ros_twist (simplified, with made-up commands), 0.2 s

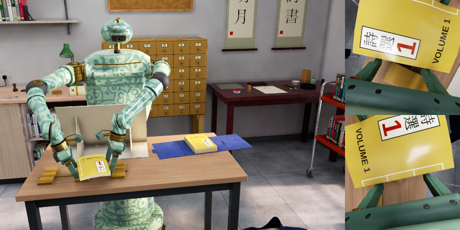R 570 -216 63, -6 35 -94, 98 18 0, 91. L 544 -73 63, 6 -32 -94, -98 -19 1, 91. Base. Camera 1772 -11 672, -94 18 -30, 19 98 -1

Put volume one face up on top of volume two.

right_twist: {linear: {x: 0.000, y: 0.000, z: 0.000}, angular: {x: 0.00, y: 0.00, z: 0.00}}
right_gripper: {position: 0.091}
left_twist: {linear: {x: 0.000, y: 0.000, z: 0.000}, angular: {x: 0.00, y: 0.00, z: 0.00}}
left_gripper: {position: 0.091}
cmd_vel: {linear: {x: 0.005, y: 0.042}, angular: {z: 0.11}}
